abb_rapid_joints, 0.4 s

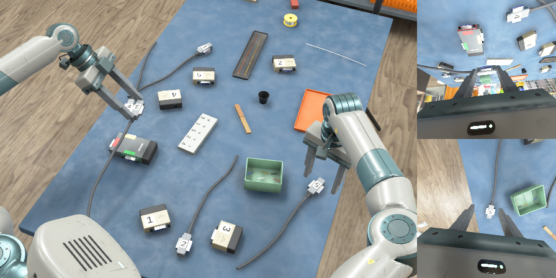R joints 101 19 -102 66 -77 87 -128, 742 -129 96, -1 0 -100, 12 99 0, 71. L joints 87 68 -77 85 121 -77 -57, 643 400 150, 19 -62 -76, 95 30 0, 59. Torso joints 561. Base. Camera -94 -315 1199, 55 35 -76, 55 -84 1
T_ROB_R: MoveAbsJ [100.9,18.9,-101.8,65.6,-76.9,87.0,-127.8], vmax, fine, tool0;
T_ROB_R: g_MoveTo 70.9;
T_ROB_L: MoveAbsJ [86.7,67.8,-76.6,85.3,120.9,-76.7,-56.6], vmax, fine, tool0;
T_ROB_L: g_MoveTo 58.9;
Set_torso [561.5];
Set_base [0.0,0.0,0.0];

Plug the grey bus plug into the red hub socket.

T_ROB_R: MoveAbsJ [98.0,12.7,-104.0,54.0,-76.7,84.8,-131.7], vmax, fine, tool0;
T_ROB_R: g_MoveTo 63.4;
T_ROB_L: MoveAbsJ [85.1,76.7,-76.5,83.0,125.1,-83.5,-68.6], vmax, fine, tool0;
T_ROB_L: g_MoveTo 49.0;
Set_base [0.0,-0.2,0.0];
